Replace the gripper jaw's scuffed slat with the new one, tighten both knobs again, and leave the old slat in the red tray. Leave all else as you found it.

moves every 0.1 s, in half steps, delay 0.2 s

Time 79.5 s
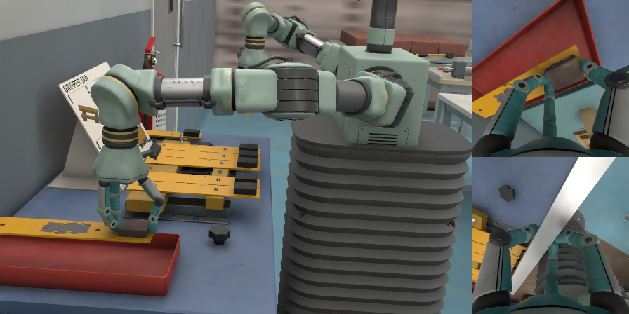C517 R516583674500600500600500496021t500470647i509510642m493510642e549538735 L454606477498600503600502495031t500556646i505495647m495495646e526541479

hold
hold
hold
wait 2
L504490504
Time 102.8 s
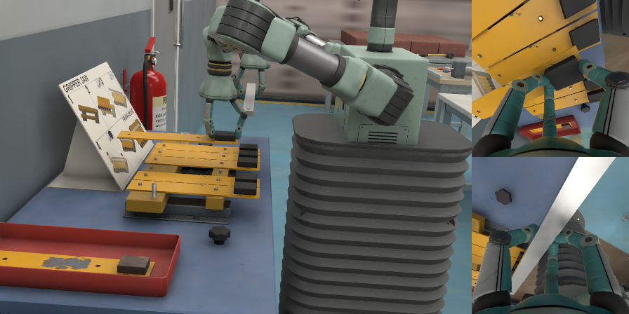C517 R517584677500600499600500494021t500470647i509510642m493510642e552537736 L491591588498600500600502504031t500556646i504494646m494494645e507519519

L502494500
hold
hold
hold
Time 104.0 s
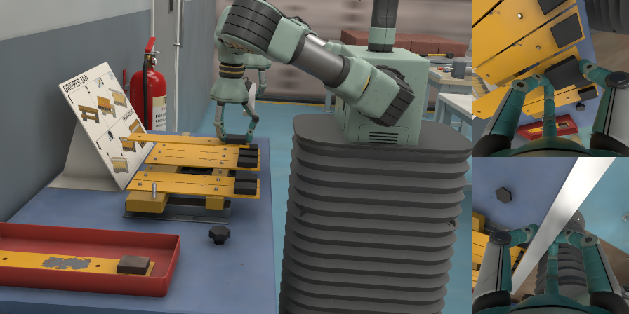C517 R518583676500600500600500495021t500470647i509510642m493510642e552537736 L500591582497600500600503500031t500556646i505494646m494494645e509518514

L518560487
L506550496
L502536498
L504520498
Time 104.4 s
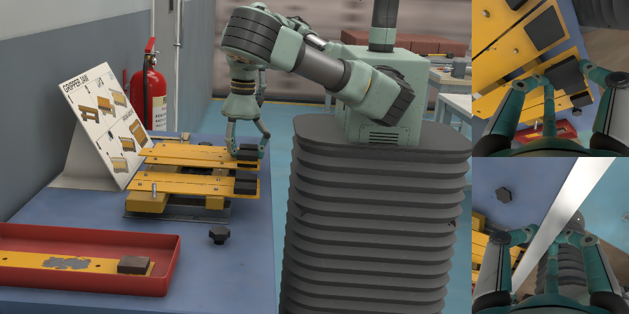C517 R517583676500600500600500494021t500470647i509510642m493510642e552537736 L506602578498600499600502496031t500556646i504494646m494494645e508524510

hold
hold
hold
L502494498
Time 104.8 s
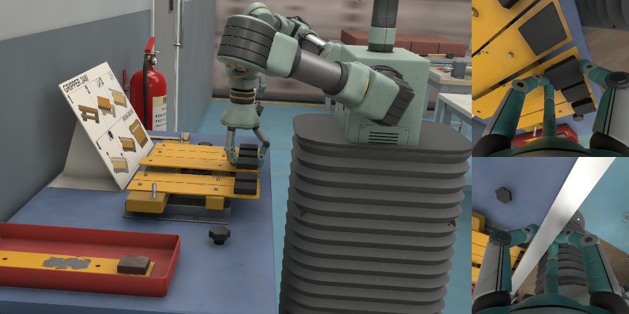C517 R518583676500600500600500494021t500470647i509510642m493510642e552537736 L506605578498600499600502496031t500556646i504494646m494494645e507526510

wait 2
L502496500500500504500
L502496500498500506500
L504498500e494508508
L504498500e494510506
L502502500e494514502
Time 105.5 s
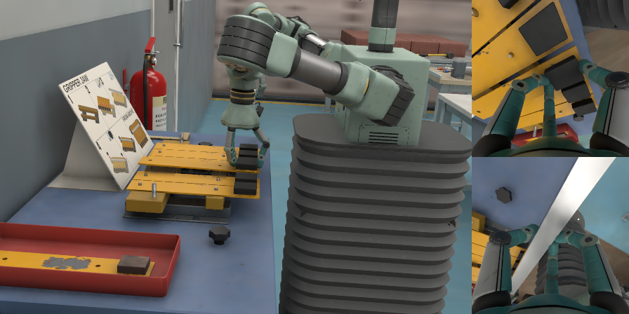C517 R518583676500600500600500494021t500470647i509510642m493510642e552537736 L506605578497600499600503496031t500556646i505494646m494494645e507526511

L502506498e496512502
L502508498e496512502
L502508498e496512502
L502506498500500500500e496510502
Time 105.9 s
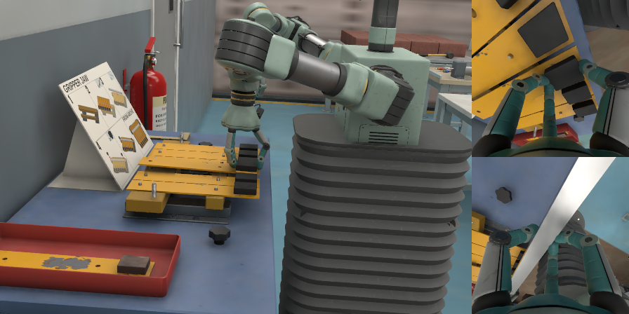C517 R518583676500600500600500495021t500470647i509510642m493510642e552537736 L506607578496600498600504496031t500556646i505494646m494494645e506528511

L502506498500500498500e496510502
L500506498e496510502
L500504498500502500500e496512500
L500502498500502498500e498508500
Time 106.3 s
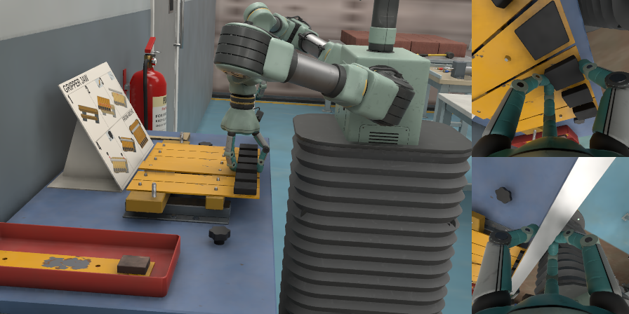C517 R518583676500600500600500494021t500470647i509510642m493510642e552537736 L506609578498600498600502496031t500556646i505494646m494494645e505529512

L500500498500500494500e498508500
Le498508500
hold
L500500498
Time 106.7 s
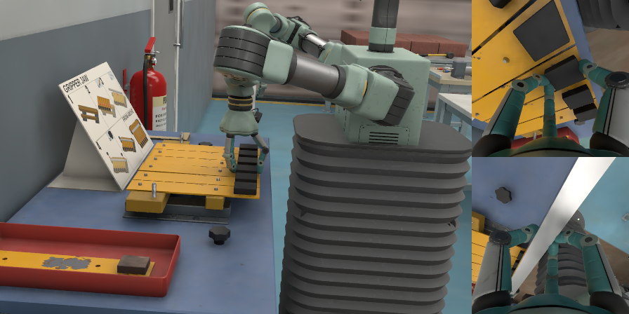C517 R518583676500600500600500494021t500470647i509510642m493510642e552537736 L506609578501600498600499496031t500556646i504494645m494494645e505531512

hold
hold
L502494498500500502500
hold
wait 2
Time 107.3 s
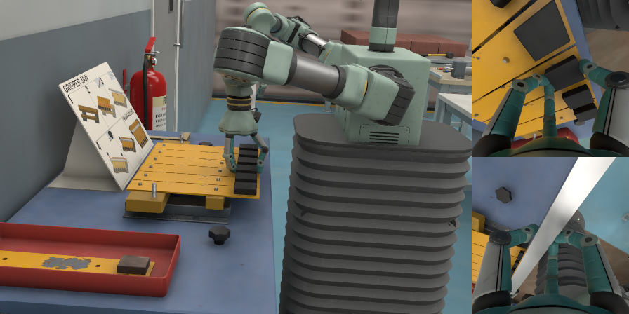C517 R518583676500600500600500494021t500470647i509510642m493510642e552537736 L506610578501600498600498496031t500556646i504494645m494494645e505531511

L502494498500500502500
hold
hold
Li473520472m528520472
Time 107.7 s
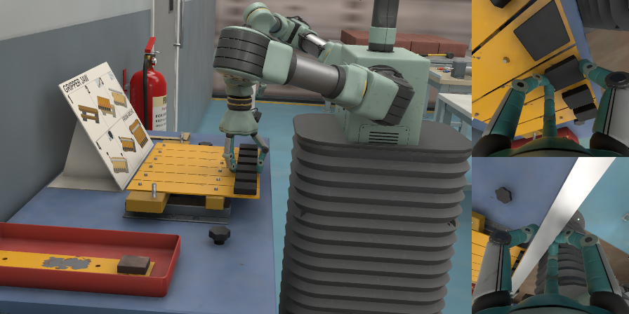C517 R518583676500600500600500495021t500470647i509510642m493510642e552537736 L506609578501600498600499496031t500556646i504494645m494494645e505531512

L502494498500500502500
Li474520472m527520472
hold
Li475520472m526519472
L502498498500500500500t500474497i480516479m521516479
Lt500490500i494507494m506507494
Lt500501500i505500501m494500501
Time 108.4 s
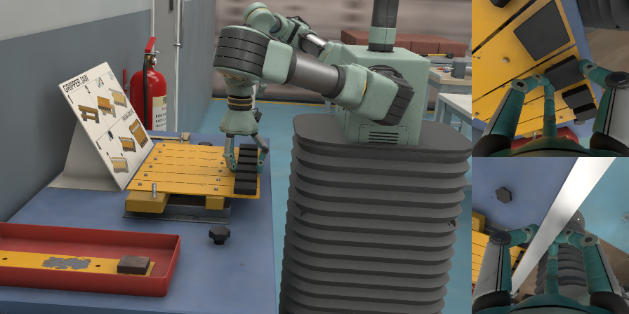C517 R518583676500600500600500494021t500470647i509510642m493510642e552537736 L506609578500600498600500496031t500556646i505494645m494494645e505531512

Lt500502500i507499501m493499501
Lt500503500i507499501m493499501
Lt500503500i506499500m494499500
Lt500510500i518491500m482491500
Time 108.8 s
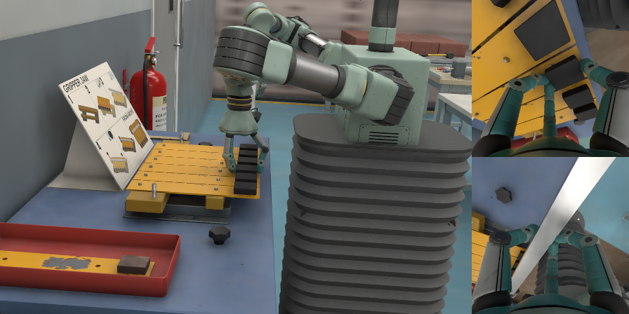C517 R518583676500600500600500494021t500470647i509510642m493510642e552537736 L506609578501600498600499496038t500559646i508493645m491493645e505531512

Lt500515500i532483500m469483500
Lt500519501i540478501m461478501
Lt500512501i534481500m469483501
Li527485499m482490500
